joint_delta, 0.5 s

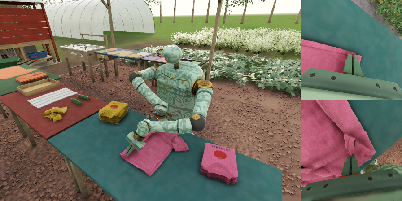R joints 115 -14 -115 89 141 -87 132, 344 82 70, -15 -19 -97, -23 -95 22, 3. L joints 88 31 -94 87 73 -61 102, 645 103 46, 51 -24 -82, 19 -90 38, 3. Torso joints 261. Base. Camera 994 726 786, -58 -66 -48, -74 67 -2

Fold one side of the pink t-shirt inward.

R451461494476424499631497 L474521506504468551486497 B500500500
